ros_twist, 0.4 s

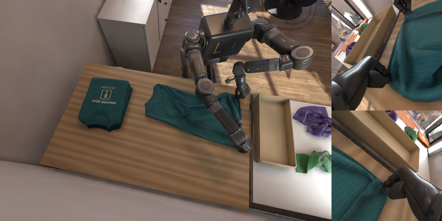R 679 -70 20, -6 -13 -99, 38 91 -14, 0, tips 14 40 124, 22 51 126, 3 49 127, -13 47 121, -27 49 109. L 367 52 22, -2 0 -100, -92 -39 2, 0, tips 15 -41 125, 22 -53 126, 2 -48 124, -13 -47 121, -27 -49 109. Base. Camera 805 -544 1070, -39 8 -92, 22 97 -1

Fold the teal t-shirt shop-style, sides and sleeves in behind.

right_twist: {linear: {x: 0.000, y: 0.000, z: 0.000}, angular: {x: 0.00, y: 0.00, z: 0.00}}
right_gripper: {position: 0.000}
right_thumb: {thumb_x: 0.000, thumb_y: 0.000, thumb_z: 0.000}
right_index: {index_x: 0.000, index_y: 0.000, index_z: 0.000}
right_middle: {middle_x: 0.000, middle_y: 0.000, middle_z: 0.000}
right_ring: {ring_x: 0.000, ring_y: 0.000, ring_z: 0.000}
right_little: {little_x: 0.000, little_y: 0.000, little_z: 0.000}
left_twist: {linear: {x: 0.002, y: 0.018, z: 0.040}, angular: {x: 0.00, y: 0.00, z: 0.00}}
left_gripper: {position: 0.000}
left_thumb: {thumb_x: 0.000, thumb_y: 0.000, thumb_z: 0.000}
left_index: {index_x: 0.000, index_y: 0.000, index_z: 0.000}
left_middle: {middle_x: 0.000, middle_y: 0.000, middle_z: 0.000}
left_ring: {ring_x: 0.000, ring_y: 0.000, ring_z: 0.000}
left_little: {little_x: 0.000, little_y: 0.000, little_z: 0.000}
cmd_vel: {linear: {x: 0.000, y: 0.000}, angular: {z: 0.000}}
